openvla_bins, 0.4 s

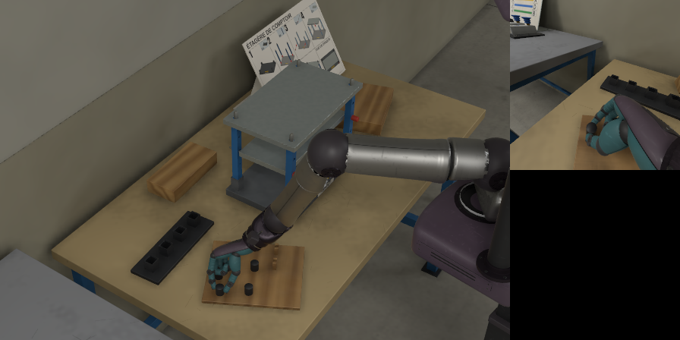R -88 294 2049, -18 97 19, -93 -22 28, 8, tips 15 31 125, 15 63 126, 7 44 68, -10 41 60, -21 40 55. Base. Camera 1564, 0 -77 -63

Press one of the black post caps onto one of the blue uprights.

137 88 115 128 139 137 0 128 128 128 128 128 128 128 128 128 128 128 128 128 128 128 128 128 128
